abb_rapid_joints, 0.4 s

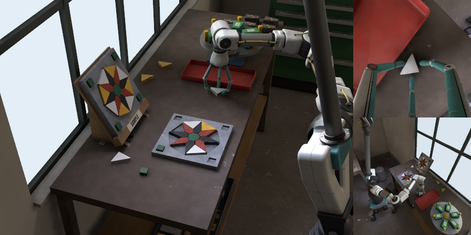R joints 129 59 -102 97 100 -94 -73, 674 -387 820, 0 0 -100, -35 94 0, 50, tips 0 -31 199, 27 15 199, -27 16 200. Torso joints 129. Base. Camera -59 1149 1974, 42 -67 -61, -85 -52 -1
MoveAbsJ [128.8,59.3,-101.9,97.1,100.2,-94.3,-73.1], vmax, fine, tool0;
g_MoveTo 50.1;
Set_thumb [0.0,-31.5,199.1];
Set_index [27.2,15.3,199.2];
Set_middle [-27.3,15.9,199.7];
Set_torso [128.8];
Set_base [0.0,0.0,0.0];

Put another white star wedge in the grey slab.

MoveAbsJ [128.8,59.3,-101.9,97.2,100.1,-94.2,-73.1], vmax, fine, tool0;
g_MoveTo 40.4;
Set_thumb [0.0,-27.5,199.1];
Set_index [23.2,13.3,199.2];
Set_middle [-22.3,12.9,199.7];
Set_base [0.0,0.1,0.0];
